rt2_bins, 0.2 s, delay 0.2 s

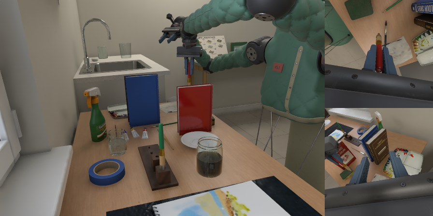R 558 -469 373, 74 52 -43, 58 -82 1, 45. L 544 -212 235, 1 -1 -100, 70 -72 1, 13. Base. Camera 1076 780 439, -34 -88 -32, -93 38 -4

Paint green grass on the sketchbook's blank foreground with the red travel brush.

0 128 128 128 128 128 128 151 115 164 133 128 128 128 255 128 128 128
